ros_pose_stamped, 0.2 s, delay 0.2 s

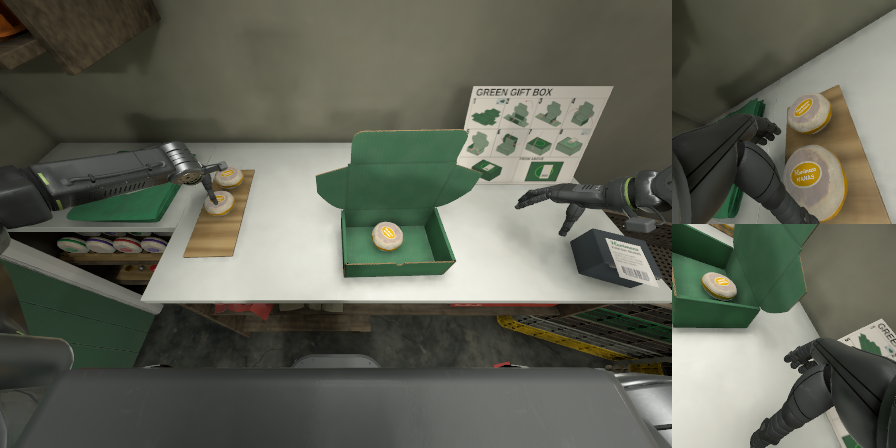R 436 -480 978, 0 0 -100, 80 60 0, 81, tips 13 -10 103, 18 89 104, 4 89 105, -10 90 103, -23 85 87. L 594 374 906, 0 0 -100, -87 -49 0, 81, tips 13 17 100, 18 -95 101, 3 -96 101, -10 -97 99, -24 -94 82. Base. Head 0 55. Camera 125 -1 1400, 57 0 -82, 0 -100 0
right_pose: {position: {x: 0.4362, y: -0.4800, z: 0.9780}, orientation: {x: 0.448, y: 0.894, z: -0.001, w: 0.001}}
right_gripper: {position: 0.0806}
right_thumb: {thumb_x: 0.0126, thumb_y: -0.0103, thumb_z: 0.1033}
right_index: {index_x: 0.0179, index_y: 0.0891, index_z: 0.1042}
right_middle: {middle_x: 0.0037, middle_y: 0.0894, middle_z: 0.1051}
right_ring: {ring_x: -0.0102, ring_y: 0.0899, ring_z: 0.1026}
right_little: {little_x: -0.0232, little_y: 0.0852, little_z: 0.0872}
left_pose: {position: {x: 0.5943, y: 0.3736, z: 0.9064}, orientation: {x: -0.864, y: 0.504, z: 0.002, w: 0.000}}
left_gripper: {position: 0.0806}
left_thumb: {thumb_x: 0.0127, thumb_y: 0.0166, thumb_z: 0.0995}
left_index: {index_x: 0.0178, index_y: -0.0953, index_z: 0.1008}
left_middle: {middle_x: 0.0033, middle_y: -0.0961, middle_z: 0.1014}
left_ring: {ring_x: -0.0102, ring_y: -0.0966, ring_z: 0.0987}
left_little: {little_x: -0.0236, little_y: -0.0936, little_z: 0.0815}
base: {forward: 0.0000, left: 0.0000, turn_left: 0.000}
head: {pan: 0.000, tilt: 0.960}

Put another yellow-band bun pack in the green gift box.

right_pose: {position: {x: 0.4362, y: -0.4799, z: 0.9780}, orientation: {x: 0.448, y: 0.894, z: -0.001, w: 0.001}}
right_gripper: {position: 0.0803}
right_thumb: {thumb_x: 0.0127, thumb_y: -0.0100, thumb_z: 0.1029}
right_index: {index_x: 0.0171, index_y: 0.0890, index_z: 0.1040}
right_middle: {middle_x: 0.0035, middle_y: 0.0903, middle_z: 0.1049}
right_little: {little_x: -0.0238, little_y: 0.0876, little_z: 0.0861}
left_pose: {position: {x: 0.5946, y: 0.3696, z: 0.8590}, orientation: {x: -0.864, y: 0.504, z: 0.002, w: 0.000}}
left_thumb: {thumb_x: 0.0125, thumb_y: 0.0227, thumb_z: 0.0957}
left_index: {index_x: 0.0178, index_y: -0.1013, index_z: 0.0967}
left_middle: {middle_x: 0.0033, middle_y: -0.1021, middle_z: 0.0974}
left_ring: {ring_x: -0.0102, ring_y: -0.1026, ring_z: 0.0947}
left_little: {little_x: -0.0236, little_y: -0.0996, little_z: 0.0765}
base: {forward: -0.0001, left: 0.0000, turn_left: 0.000}
